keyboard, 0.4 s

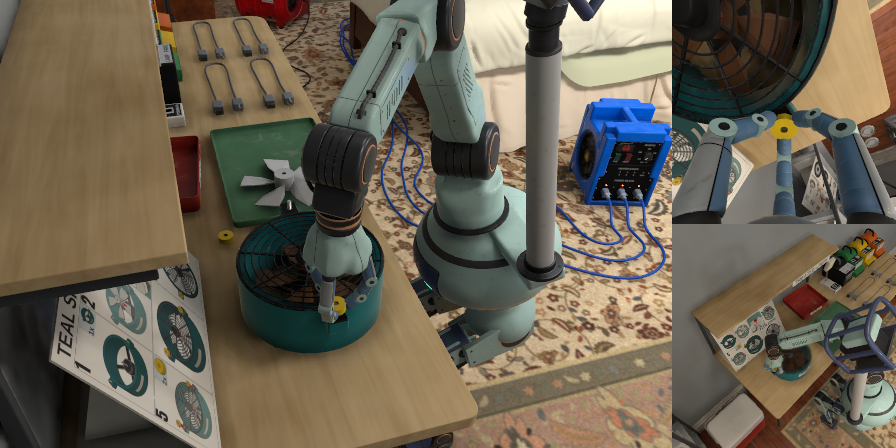R 7 650 634, -1 100 1, 68 1 -73, 22, tips 0 -18 146, 16 9 146, -17 10 146. Base. Camera 772, 1 62 78, 100 -1 0

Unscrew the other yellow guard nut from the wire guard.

> q51 x14 index 0 1 0
